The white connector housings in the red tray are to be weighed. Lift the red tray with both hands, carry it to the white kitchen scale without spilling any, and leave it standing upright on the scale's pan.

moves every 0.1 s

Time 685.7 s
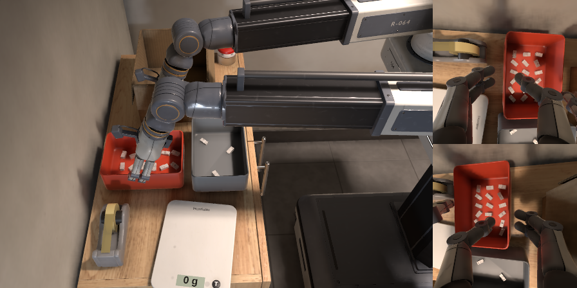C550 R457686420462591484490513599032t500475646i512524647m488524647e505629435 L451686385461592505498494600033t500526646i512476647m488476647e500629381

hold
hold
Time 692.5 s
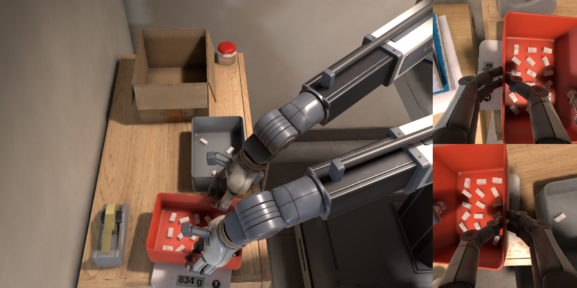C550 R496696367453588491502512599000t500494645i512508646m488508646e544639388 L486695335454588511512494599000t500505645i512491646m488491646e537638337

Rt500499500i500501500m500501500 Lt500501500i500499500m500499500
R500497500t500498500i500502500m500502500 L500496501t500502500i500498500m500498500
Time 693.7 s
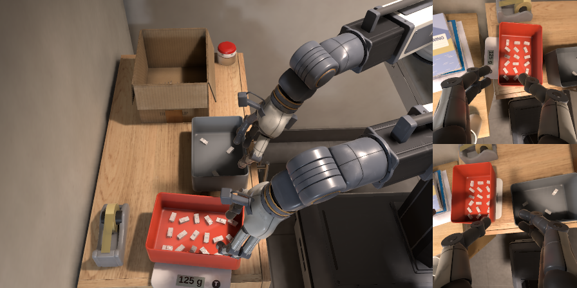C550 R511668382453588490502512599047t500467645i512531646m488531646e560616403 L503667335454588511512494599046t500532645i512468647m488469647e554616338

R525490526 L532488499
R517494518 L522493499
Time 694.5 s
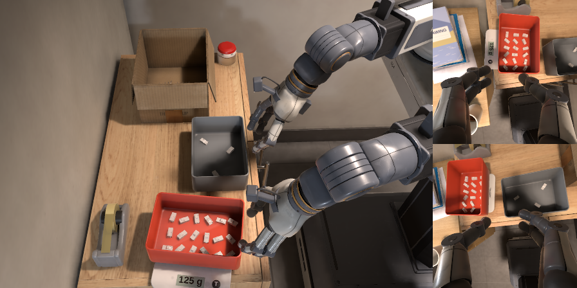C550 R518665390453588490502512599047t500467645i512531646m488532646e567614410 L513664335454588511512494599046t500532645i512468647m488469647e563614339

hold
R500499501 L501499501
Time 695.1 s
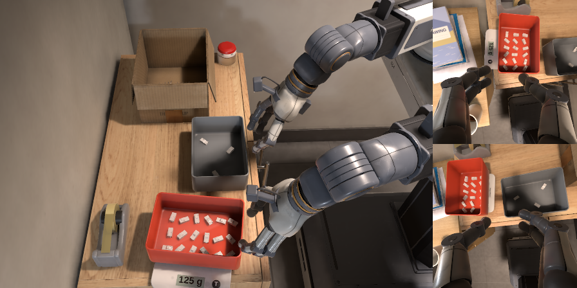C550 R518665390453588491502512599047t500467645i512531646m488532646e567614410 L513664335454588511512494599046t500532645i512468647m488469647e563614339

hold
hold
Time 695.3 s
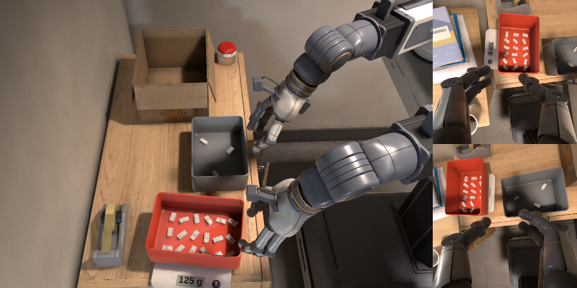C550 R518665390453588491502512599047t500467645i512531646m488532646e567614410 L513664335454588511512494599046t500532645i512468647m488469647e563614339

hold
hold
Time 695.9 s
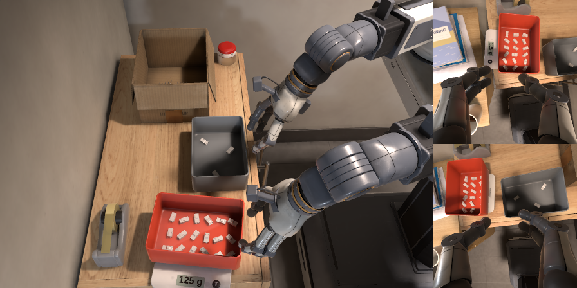C550 R518665390453588491502512599047t500467645i512531646m488532646e567614410 L513664335454588511512494599046t500532645i512468647m488469647e563614339

hold
hold
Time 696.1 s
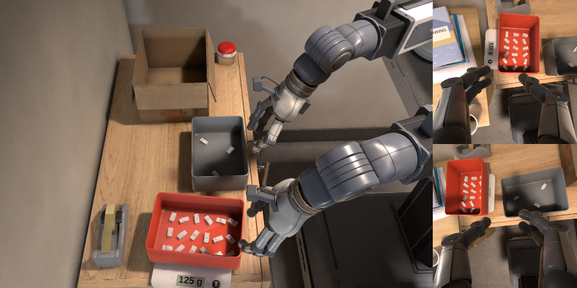C550 R518665390453588491502512599047t500467645i512531646m488532646e567614410 L513664335454588511512494599046t500532645i512468647m488469647e563614339

done
